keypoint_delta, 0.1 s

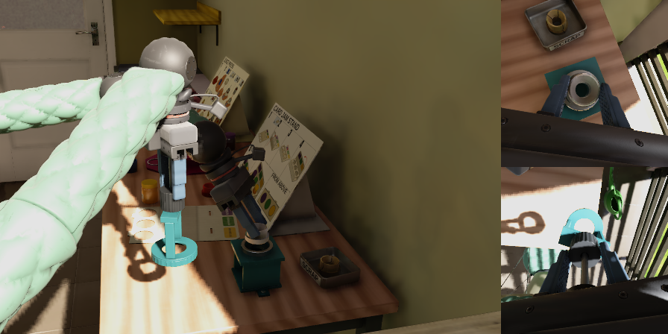R -126 357 801, 0 100 0, 54 0 -84, 42. L 26 506 944, 54 83 -17, -30 0 -95, 41. Camera 637, 1 37 93, 100 -3 0

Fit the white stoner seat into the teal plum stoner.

R500499500505500492495500509 L500511500503501508498501494
